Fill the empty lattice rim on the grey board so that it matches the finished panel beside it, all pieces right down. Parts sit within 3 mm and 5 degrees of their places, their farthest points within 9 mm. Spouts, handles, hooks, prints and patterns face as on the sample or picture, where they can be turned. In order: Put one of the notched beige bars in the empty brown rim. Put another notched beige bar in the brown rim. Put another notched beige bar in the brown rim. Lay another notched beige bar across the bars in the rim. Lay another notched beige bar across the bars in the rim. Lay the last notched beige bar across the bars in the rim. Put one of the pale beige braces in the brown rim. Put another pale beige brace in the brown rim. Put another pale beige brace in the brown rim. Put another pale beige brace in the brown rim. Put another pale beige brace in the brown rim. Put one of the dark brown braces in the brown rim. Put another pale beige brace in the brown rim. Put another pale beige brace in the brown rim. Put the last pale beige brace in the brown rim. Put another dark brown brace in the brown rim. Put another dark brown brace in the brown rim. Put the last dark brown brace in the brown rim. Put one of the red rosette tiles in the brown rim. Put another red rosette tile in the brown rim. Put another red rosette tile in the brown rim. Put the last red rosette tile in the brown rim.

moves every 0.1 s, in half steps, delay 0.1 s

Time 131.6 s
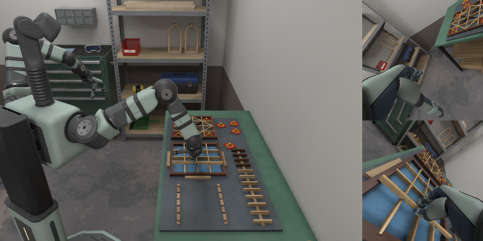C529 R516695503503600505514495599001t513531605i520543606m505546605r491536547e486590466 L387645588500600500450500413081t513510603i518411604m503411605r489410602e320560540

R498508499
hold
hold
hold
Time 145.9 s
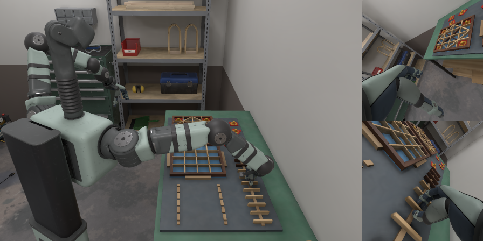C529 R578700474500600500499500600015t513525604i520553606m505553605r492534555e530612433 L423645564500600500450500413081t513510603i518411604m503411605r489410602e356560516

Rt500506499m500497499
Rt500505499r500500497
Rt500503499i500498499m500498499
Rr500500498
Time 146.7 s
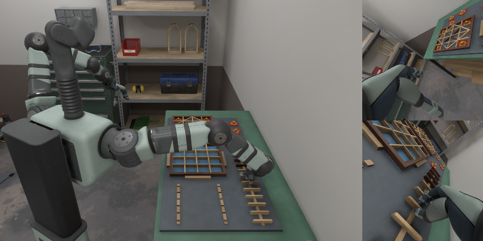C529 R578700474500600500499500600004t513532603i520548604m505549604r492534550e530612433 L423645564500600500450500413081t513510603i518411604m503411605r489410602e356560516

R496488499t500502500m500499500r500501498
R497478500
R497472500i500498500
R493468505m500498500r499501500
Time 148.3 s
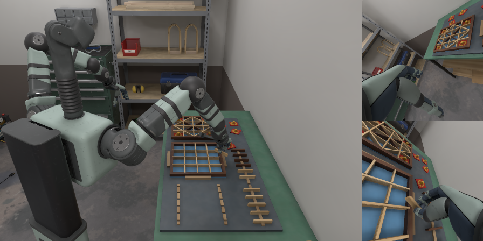C529 R549689517496600507559496580003t513532603i519548605m505548604r491536548e510586461 L422645564500600500450500413081t513510603i518411604m503411605r489410602e356560516

R467512548502522501500
R479514529502514501500
R491512511
R498508503
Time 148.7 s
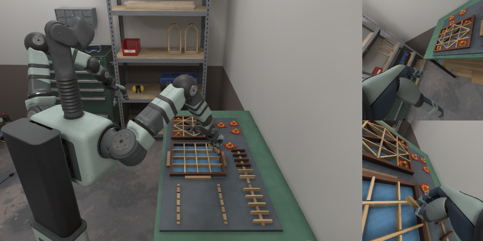C529 R543692527496600508570497571003t513532603i519548605m505548604r491536548e504587471 L422645564500600500450500413081t513510603i518411604m503411605r489410602e356560516

R498504499
hold
hold
hold
hold
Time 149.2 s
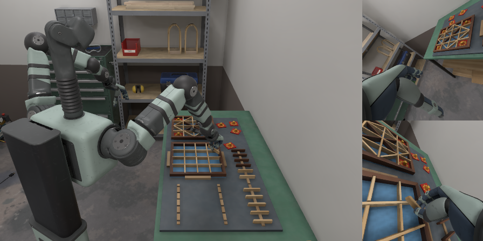C529 R543693527496600508570497571003t513532603i519548605m505548604r491536548e504589471 L422645564500600500450500413081t513510603i518411604m503411605r489410602e356560516

hold
R500500497
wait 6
R496500492501498498500
R494504488501496496500
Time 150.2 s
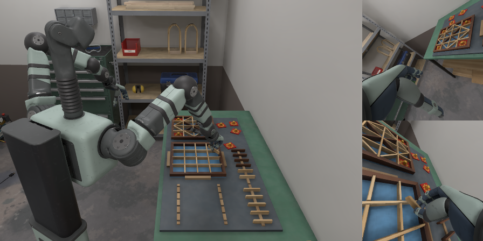C529 R543693527496600509570497571003t513532603i519548605m505548604r491536548e504589471 L422645564500600500450500413081t513510603i518411604m503411605r489410602e356560516

R496508489
R498510496
R501508496
R504504495
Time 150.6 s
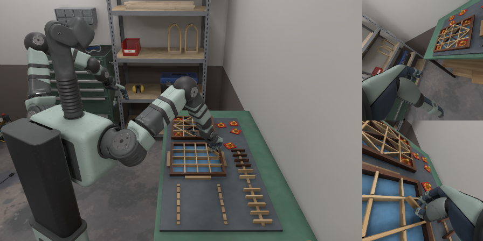C529 R543695525497600509569496572003t513532603i519548605m505548604r491536548e505589471 L422645564500600500450500413081t513510603i518411604m503411605r489410602e356560516

R502502497495500493500
R497504500489500488500
R493508502486500486500
R492510504486500486500
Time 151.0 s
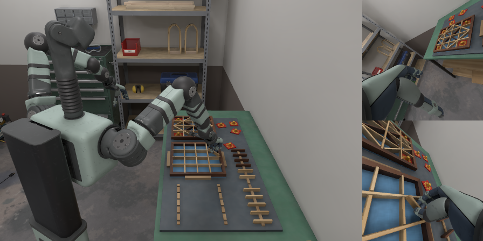C529 R543696525504600502569496573003t513532603i519548605m505548604r491536548e501590475 L422645564500600500450500413081t513510603i518411604m503411605r489410602e356560516

R495506503490500490500
hold
hold
R498500499
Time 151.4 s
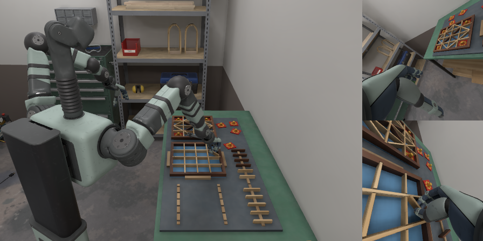C529 R543697525509600498568496573003t513532603i519548604m505547604r491536548e499591478 L422645564500600500450500413081t513510603i518411604m503411605r489410602e356560516

hold
hold
Ri501499500
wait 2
R498506499499500502500t501510497i499495499m499496498
R498512499498500503500t502516493i498492497m499493496
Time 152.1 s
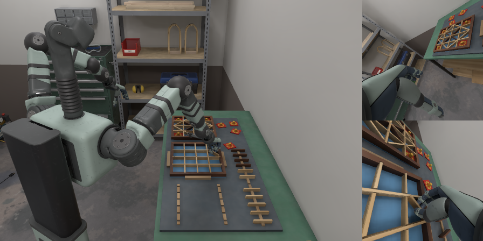C529 R543697525508600498568496573003t513532603i520548605m505547604r491536548e499591478 L422645564500600500450500413081t513510603i518411604m503411605r489410602e356560516

R500514500498500503500t503518492i498491497m499492496r500500499
R500516500498500503500
R501512498
R500510497499500502500
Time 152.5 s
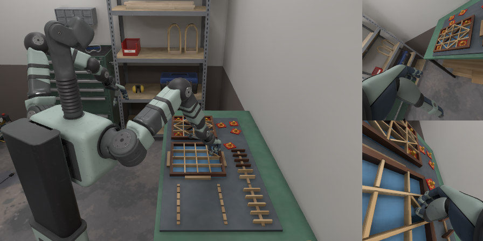C529 R543700525506600496568499573001t513533603i520547605m504547603r491536548e499593479 L422645564500600500450500413081t513510603i518411604m503411605r489410602e356560516

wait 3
R500506497t501509497i499496499m500496499
R500504497t500501500i500501500m500500501
Rt500499500m500501500
R500502497i500501500
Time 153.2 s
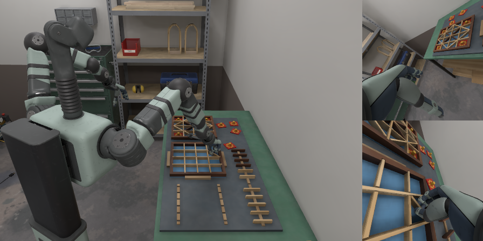C529 R543700526506600496568499573002t512532603i520547605m504547604r491536548e500594479 L422645564500600500450500413081t513510603i518411604m503411605r489410602e356560516

Rt500500499i500501500m500501499
R500494497t500499500i500501500
R500486497t500497500i500503500m500504500
R500474497m500504500
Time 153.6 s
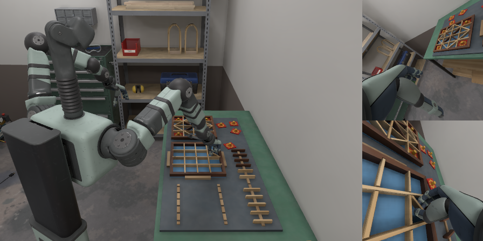C529 R543700525506600495568499573005t512531603i520549605m504548604r491536548e500594479 L422645564500600500450500413081t513510603i518411604m503411605r489410602e356560516

R499464494500498500500i500503500m500502500r500500501
R503460487500496500500t500497501i500503500m500502501r500499504
R518460461502488501500t500497501m501502501r500499504
R533468429500480503500m501502501r500499505
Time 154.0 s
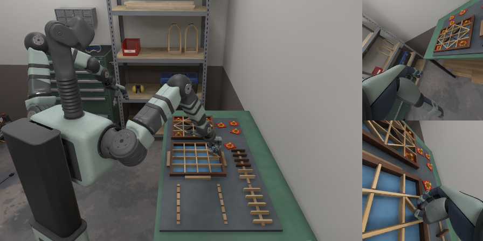C529 R543693524506600496567499575012t512527604i520553605m504552604r491535550e500586474 L422645564500600500450500413081t513510603i518411604m503411605r489410602e356560516

R542480408500474503500t500498500r501499504
R545494403500472503500
R547500399500470503500r500500502
R547500399500470503500r500500501
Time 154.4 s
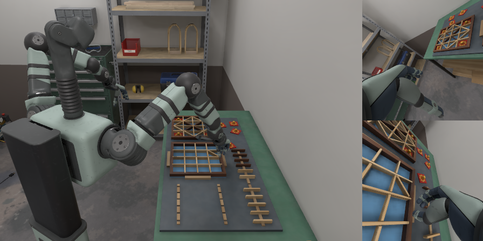C529 R552689507505600497554500584016t512525604i520554605m505554605r492534554e508583462 L422645564500600500450500413081t513510603i518411604m503411605r489410602e356560516

R546498401502470501500
R544500400502470501500
R544500400500470503500
R546500398500470503500
